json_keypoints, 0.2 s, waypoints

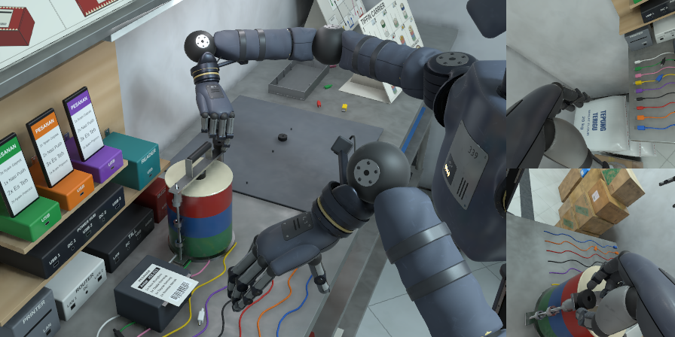R 536 -346 227, 8 12 -99, -37 93 8, 16, tips 16 26 124, 16 71 125, 6 44 74, -10 40 66, -21 39 59. L 476 270 374, 0 0 -100, -100 0 0, 96, tips 15 12 123, 21 -106 124, 4 -106 125, -13 -107 122, -28 -104 102. Base. Camera 575 861 973, -8 -82 -56, -100 8 2
{"right": {"points": [526.2, -360.5, 346.0, 542.5, -362.4, 225.8, 529.2, -329.1, 228.9], "thumb": [15.5, 26.5, 124.2], "index": [15.6, 71.4, 125.1], "middle": [5.9, 43.5, 74.4], "ring": [-9.7, 39.8, 65.9], "little": [-21.2, 39.4, 59.2]}, "left": {"points": [476.3, 270.4, 494.0, 418.1, 270.4, 374.1, 534.1, 270.4, 373.9], "thumb": [15.1, 12.0, 123.1], "index": [21.1, -105.7, 124.2], "middle": [4.0, -106.2, 125.3], "ring": [-12.5, -106.9, 121.5], "little": [-28.1, -104.4, 102.2]}, "base": [0.0, 0.0, 0.000]}

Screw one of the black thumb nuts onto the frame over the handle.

{"right": {"points": [525.9, -360.2, 346.1, 541.7, -358.1, 226.4, 529.7, -334.3, 228.3], "thumb": [16.1, 34.4, 122.5], "index": [16.4, 63.6, 124.1], "middle": [6.1, 43.4, 71.3], "ring": [-9.7, 40.8, 63.9], "little": [-21.4, 39.3, 57.3]}, "left": {"points": [474.3, 271.0, 495.0, 416.2, 271.0, 375.0, 532.2, 271.0, 374.9]}}
